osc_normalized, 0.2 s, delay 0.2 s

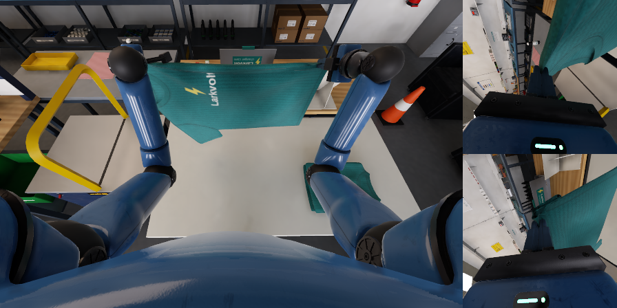R 659 -307 592, 84 14 -52, -53 0 -85, 4. L 660 309 593, 81 31 -50, -53 0 -85, 4. Base. Head 0 60. Camera 98 0 953, 50 0 -87, 0 -100 0

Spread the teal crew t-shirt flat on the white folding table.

[0.134, 0.014, -0.009, -0.005, -0.024, 0.001, 1.00, 0.113, 0.013, -0.007, 0.003, -0.026, 0.015, 1.00, 0.000, 0.000, 0.000, 0.000, 0.000]
